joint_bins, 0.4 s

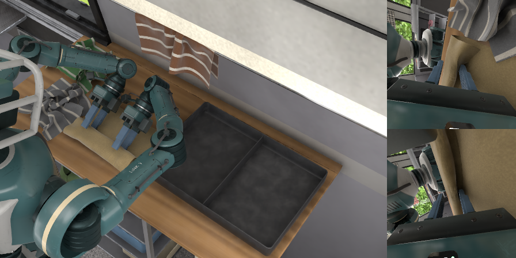R joints 82 3 -103 53 138 -113 -35, 378 -16 33, -87 1 -50, 50 -1 -87, 36. L joints 89 16 -114 64 142 -111 -44, 381 110 36, -86 0 -51, 51 0 -86, 40. Torso joints 321. Base. Camera -255 -763 1290, 51 38 -78, 60 -80 0

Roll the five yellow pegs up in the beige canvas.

132 129 123 131 135 130 128 98 129 130 128 132 129 129 130 98 127 128 128 128
